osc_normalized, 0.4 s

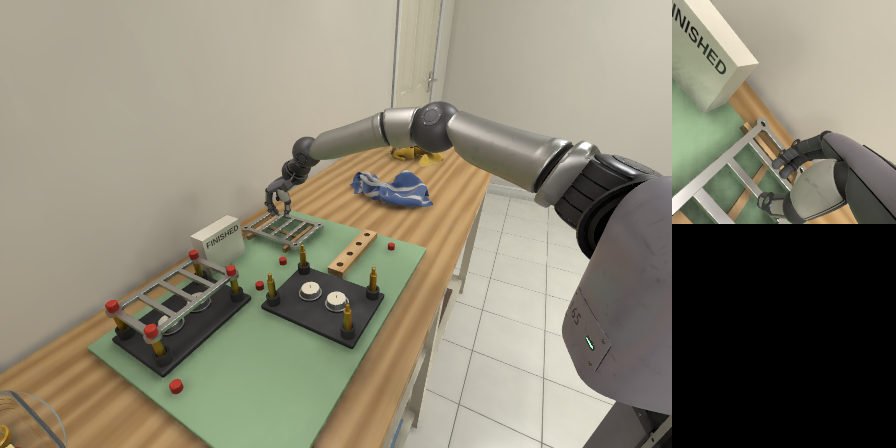R 672 -386 80, -1 1 -100, 96 -28 -1, 26, tips 12 20 105, 20 59 106, 5 58 105, -9 34 55. Base. Camera 329 312 497, 22 -83 -51, -97 -25 -2

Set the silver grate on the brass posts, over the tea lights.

[-0.002, -0.005, -0.005, 0.000, 0.000, 0.000, 0.36, 0.000, 0.000, 0.000, 0.000, 0.000, 0.000, 0.000, 0.000, 0.000, 0.000, 0.000, 0.000, 0.000, 0.000, 0.000]
